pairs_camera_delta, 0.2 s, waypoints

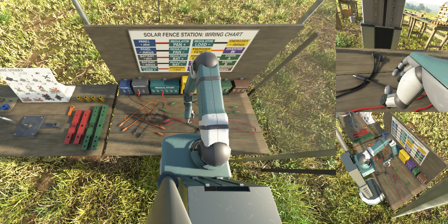R 192 69 899, 44 61 65, -51 77 -38, 17, tips 17 25 106, 17 69 108, 6 44 74. Base. Head 0 64. Camera 899, 0 -44 -90

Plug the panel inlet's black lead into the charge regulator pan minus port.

position x=+35 y=+15 z=+5 rotation rx=-0.2 ry=+3.0 rz=+6.5 grip=-1 thumb thumb_x=+0 thumb_y=+0 thumb_z=+0 index index_x=-1 index_y=+0 index_z=+0 middle middle_x=+0 middle_y=+0 middle_z=+0 | base forward=+0 left=+0 turn_left=+0.0
